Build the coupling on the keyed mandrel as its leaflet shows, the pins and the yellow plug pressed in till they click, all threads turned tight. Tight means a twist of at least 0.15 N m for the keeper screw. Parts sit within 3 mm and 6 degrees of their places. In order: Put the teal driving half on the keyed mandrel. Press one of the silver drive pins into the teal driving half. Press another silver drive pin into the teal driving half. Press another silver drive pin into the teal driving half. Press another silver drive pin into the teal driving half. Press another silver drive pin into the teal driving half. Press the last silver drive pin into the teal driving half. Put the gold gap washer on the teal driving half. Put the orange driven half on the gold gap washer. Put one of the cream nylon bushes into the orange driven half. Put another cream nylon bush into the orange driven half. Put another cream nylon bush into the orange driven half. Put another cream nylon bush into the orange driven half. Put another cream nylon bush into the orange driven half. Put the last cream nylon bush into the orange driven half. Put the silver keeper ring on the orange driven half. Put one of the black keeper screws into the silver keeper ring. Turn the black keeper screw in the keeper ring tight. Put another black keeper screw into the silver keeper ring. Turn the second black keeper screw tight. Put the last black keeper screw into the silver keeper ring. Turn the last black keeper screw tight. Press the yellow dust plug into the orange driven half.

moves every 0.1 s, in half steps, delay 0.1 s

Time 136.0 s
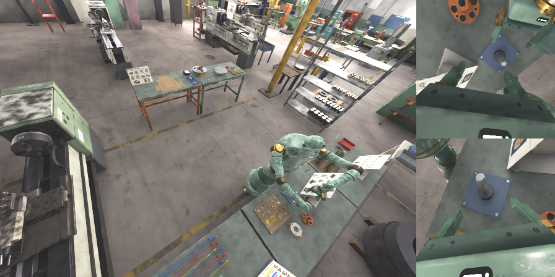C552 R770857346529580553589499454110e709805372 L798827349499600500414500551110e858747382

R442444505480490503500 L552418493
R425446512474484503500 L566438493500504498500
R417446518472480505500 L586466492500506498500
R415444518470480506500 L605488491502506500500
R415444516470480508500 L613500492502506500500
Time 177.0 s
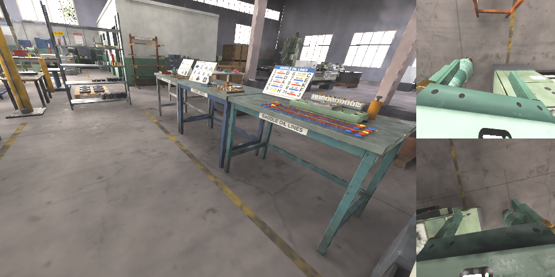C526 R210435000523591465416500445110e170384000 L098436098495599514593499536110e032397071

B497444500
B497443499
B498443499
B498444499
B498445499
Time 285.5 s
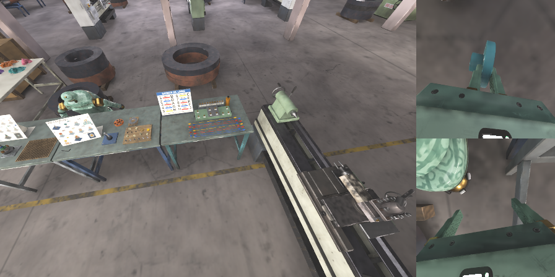C555 R000963601521597508539499408110e000876644 L135999645503600502584497554018e136892685

R426462518492474513500 L534438507499488503500
R430460523491464512500 L534438507499488503500
R434456528491454510500 L534440507496488501500
R437454531491448510500e473404503 L527450505498490501500e522468513
R437454531491446510500e492418532 L520460503500492500500e516474509
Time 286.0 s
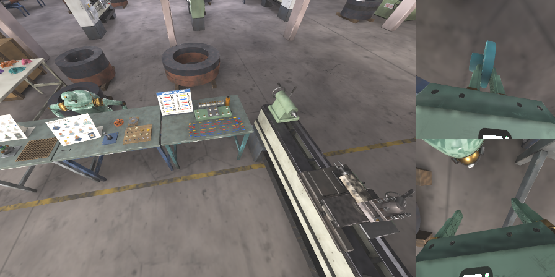C555 R000953607510599505565497424110e000856642 L143994646501600500578499562017e143882690

R437454531491448510500e506428559 L511472502e512484504
R437454531493448511500e519434570 L505484502498498501500e506492500
R444462528495456510500e526452572 Le504498499
R457472522496468508500e532474571
R475484513498482505500e526494550 L500488500
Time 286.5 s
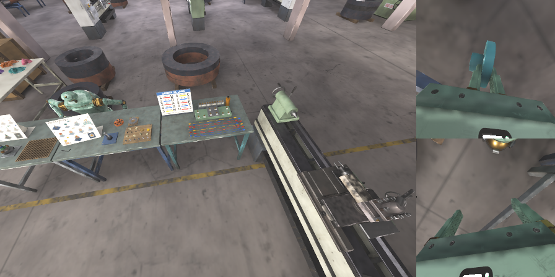C555 R000941614502600501592499461110e000838656 L145991647500600501577499564018e145879691

R489494506499492503500
hold
R498500501
hold
R498498501 L500488500e507496495
R498494501e505504513 L499482498e514488493
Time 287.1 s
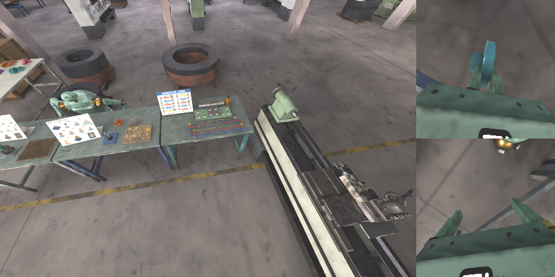C555 R000940615500600500594500466110e000836662 L145990647500600500577500564018e145879691

R498486501e511506524 L501474497497500499500e525470493
R500480500e509500524 L501468497e527464492
R500472500e503494520 L500464500e523460494
R500466500e500488519 L499456498e521456494
R498462501e500484519 L500450500e522452496
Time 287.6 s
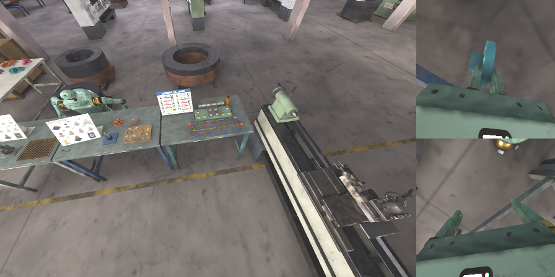C555 R000934615500600500594500466110e000836667 L145985646501600500576500564018e150873689

R498456501497500499500e501480521 L500446500e525446498
R500452500e499476520 L500442500498500501500e521444499
R501454502e494476513 L501444497e515448501
R500460500e492478507 L500448500e513452500
R500460500e492480507 L499450498e511454500
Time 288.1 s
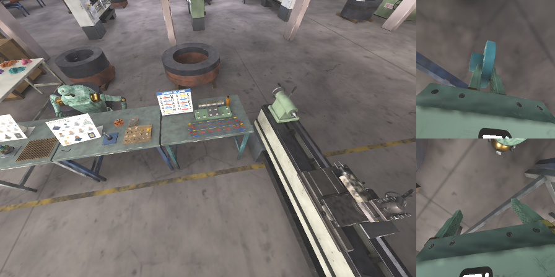C555 R000923615500600499594499466110e000830672 L145973646500600499576500564018e154861689

R498458501e492476507 L502446499e510452503
R498458501e492474507 L500448500e510452503
R498458501e493474505 L499448498e509452501
R498456501e491474505 L499446498e508452504
R499456503e491472505 L500444500e508450504
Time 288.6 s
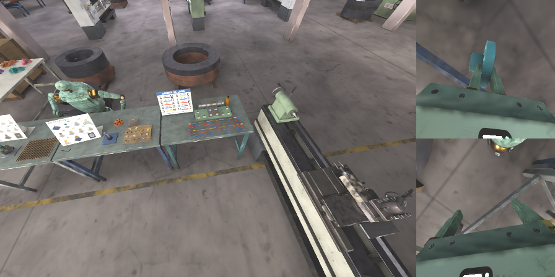C555 R000911614500600499594499466110e000824674 L145961646500600499576500564018e156850689

R501456502e492470503 L501446502e508450504
R500458500e492472501 L500448500e508452504
R498460501e492474501 L500450500e506456504
R498462501e492472503 L499450498e505456502
R500462500e492472501 L500450500e503456503
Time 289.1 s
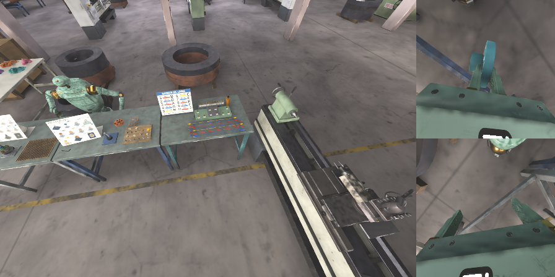C555 R000898615500600498594499466110e000814675 L145949646500600499576500565018e156837689

R500458500e492470501 L500448500e506452504
R498456501e492468501 L500448500e508452504
R498462501e494470500 L500452500e505456502
R498464501e494472500 L498454501e501458504
R500458500e494468500 L499446498e504454505
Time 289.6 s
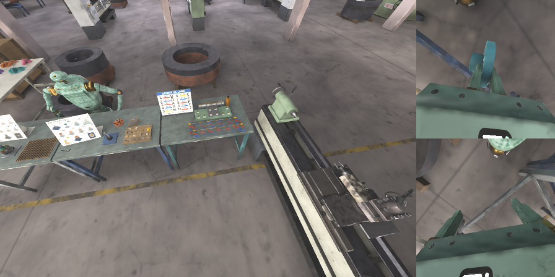C555 R000889615500600499594499466110e000808676 L145939646501600499576500565018e157829690

R498456501e494466500 L500446500e506452504
R499460503e494468500 L500450500e506454504
R499464503e496470499 L498454501e503460503
R498464501e496470499 L500454500e503458503
R500462500e495470498 L500452500e503456503
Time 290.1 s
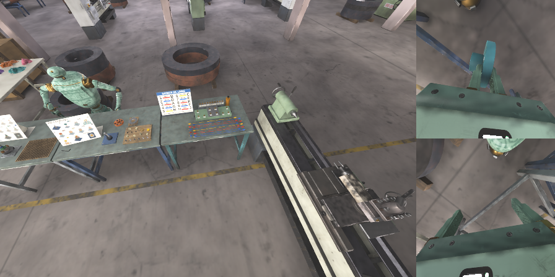C555 R000878615500600499594500466110e000799676 L145928646501600499576500565018e156818691

R500462500e495468498 L498452501e503456503
R498460501e495466498 L498448501e503454503
R499458503e496464499 L499446498e503452503
R499458503e495464498 L500446500e503452503
R498460501e495466498 L500452500e501456504
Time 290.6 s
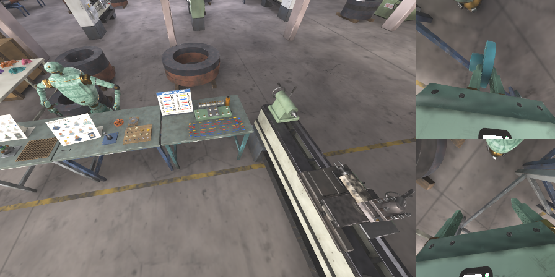C555 R000867615500600499594500466110e000790676 L145917646501600499576500565018e156808691

R498462501502500499500e497466497 L501452502e503456503
R498460501e497464497 L500448500e503454501
R498456501e495460498 L500446500e503452501
R500456500e495458498 L498446501e503452501
R500456500e495460498 L498446501e503450501
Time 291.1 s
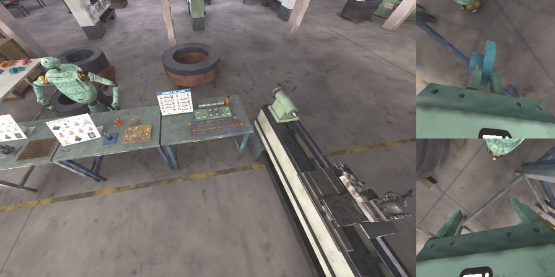C555 R000856615500600500594500466110e000780675 L145906647501600499576500565018e156797692

R498456501e496458499 L500446500e504450501
R499458503e496458499 L500446500500500500500e504452501
R499460503e497460499 L500448500e504454501
R498464501e497464497 L498454501e502456499
R498470501e499466496 L498462501e497462499
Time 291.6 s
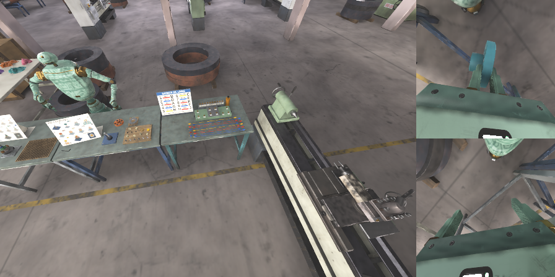C555 R000845615500600500594500466110e000769675 L145895647501600500576500565018e156786692

R498478501e499474496 L500468500e499468498
R498484501e499482498 L500472500500500500500e504474499
R498490501 Le501488497
hold
L498488501
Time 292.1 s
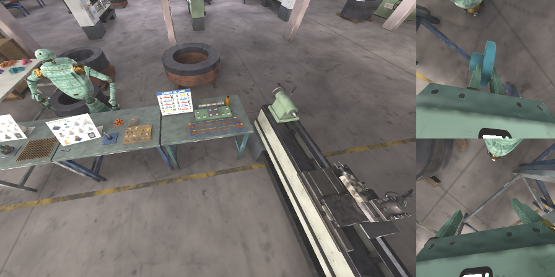C555 R000840615500600500594500466110e000763674 L145891647501600500576499565018e155780691

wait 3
Le504494492
Le508488482
Le514482474
Le517478464
L499488498e522472456
L504480499500488500500e528466454
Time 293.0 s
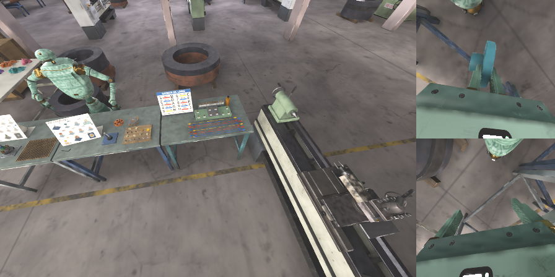C555 R000840615500600500594500466110e000763674 L145891647501600500576499565017e156778688

L512464498498470501500e523468488
L510448503500448500500e520468510
L514434497498428501500e524458513
L516428497498416501500e524452515
L518426496498410501500e524448513
